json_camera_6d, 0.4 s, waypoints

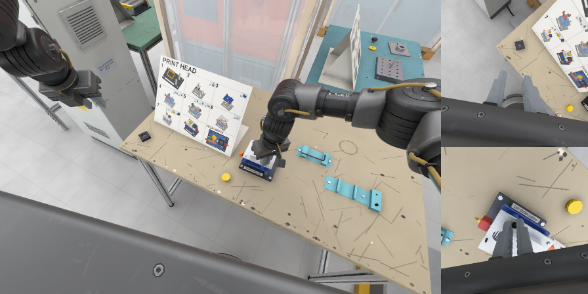R 161 52 714, 1 57 82, -95 27 -18, 8. L -353 -123 554, -6 21 98, 99 -12 9, 27. Base. Head 14 55. Camera 1579, 0 -57 -82
{"right": {"position": [0.161, 0.052, 0.714], "rotation": [0.324, 0.777, -0.540, -0.946, 0.270, -0.180], "gripper": 0.008}, "left": {"position": [-0.353, -0.123, 0.554], "rotation": [-0.140, -0.969, 0.202, 0.988, -0.125, 0.087], "gripper": 0.027}, "base": [0.000, 0.000, 0.000], "head": [0.251, 0.962]}

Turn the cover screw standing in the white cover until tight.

{"right": {"position": [0.161, 0.052, 0.715], "rotation": [0.241, 0.798, -0.552, -0.971, 0.196, -0.139], "gripper": 0.000}, "left": {"position": [-0.354, -0.123, 0.555], "rotation": [-0.140, -0.969, 0.202, 0.988, -0.125, 0.087], "gripper": 0.027}, "base": [0.000, 0.000, 0.000], "head": [0.252, 0.961]}
